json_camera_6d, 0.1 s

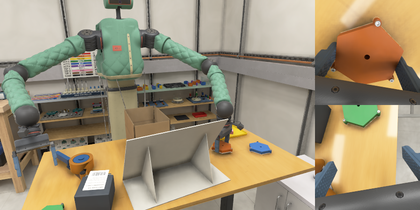R -457 241 772, 29 94 -15, -84 18 -50, 110. L 344 221 1077, 4 95 30, -71 24 -66, 92. Base. Camera 570, -3 -95 -30
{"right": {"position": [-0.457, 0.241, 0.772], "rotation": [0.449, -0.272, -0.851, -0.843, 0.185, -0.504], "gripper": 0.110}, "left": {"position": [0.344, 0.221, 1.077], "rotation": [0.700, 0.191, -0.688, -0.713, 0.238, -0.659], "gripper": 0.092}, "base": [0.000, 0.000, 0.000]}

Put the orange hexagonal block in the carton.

{"right": {"position": [-0.457, 0.240, 0.773], "rotation": [0.448, -0.273, -0.851, -0.843, 0.186, -0.504], "gripper": 0.110}, "left": {"position": [0.335, 0.158, 1.057], "rotation": [0.681, 0.192, -0.707, -0.732, 0.228, -0.643], "gripper": 0.082}, "base": [0.000, 0.000, 0.000]}
